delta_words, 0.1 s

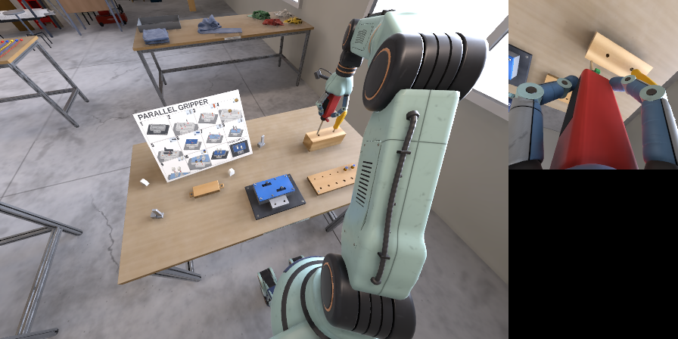R 301 423 595, 0 100 1, 95 0 30, 41, tips 0 -30 146, 24 18 146, -23 9 145. Base. Camera 658, 0 81 58, 100 0 0

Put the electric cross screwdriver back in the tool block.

R right 24 down 5 away 28 cw 2 close 15t500540476i457469462m544480463 B500500500
